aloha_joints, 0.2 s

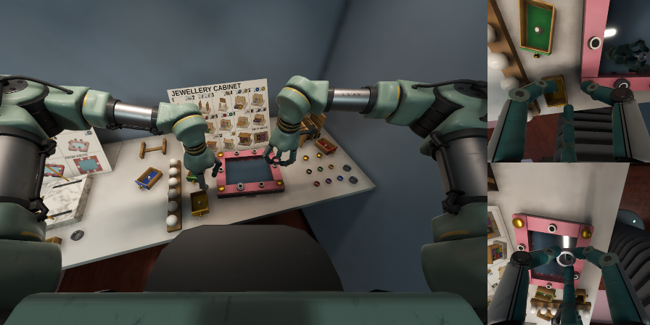R joints 97 32 -97 109 -120 100 61, 477 -122 945, 6 1 -100, -96 27 -5, 26, tips 0 -23 146, 14 9 146, -21 12 146. L joints 100 34 -109 118 -115 87 3, 426 132 903, 0 -1 -100, 58 -81 1, 43, tips 0 30 146, 26 -15 147, -26 -15 146. Torso joints 348. Base. Head 0 50. Camera 103 0 1378, 64 0 -77, 0 -100 0
[1.745, 0.585, -1.910, 2.058, -2.006, 1.524, 0.052, 0.30, 0.000, 0.030, 0.146, 0.026, -0.015, 0.147, -0.026, -0.015, 0.146, 1.689, 0.565, -1.697, 1.905, -2.095, 1.745, 1.069, 0.18, 0.000, -0.023, 0.146, 0.014, 0.009, 0.146, -0.021, 0.012, 0.146, 0.348, 0.000, 0.000, 0.000, -0.001, 0.873]

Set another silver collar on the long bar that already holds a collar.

[1.745, 0.584, -1.910, 2.057, -2.006, 1.525, 0.052, 0.31, 0.000, 0.029, 0.146, 0.025, -0.015, 0.147, -0.026, -0.015, 0.146, 1.641, 0.469, -1.676, 2.016, -2.151, 1.752, 1.271, 0.08, -0.001, -0.016, 0.144, 0.009, 0.007, 0.144, -0.013, 0.007, 0.143, 0.348, 0.000, 0.000, 0.000, -0.004, 0.872]
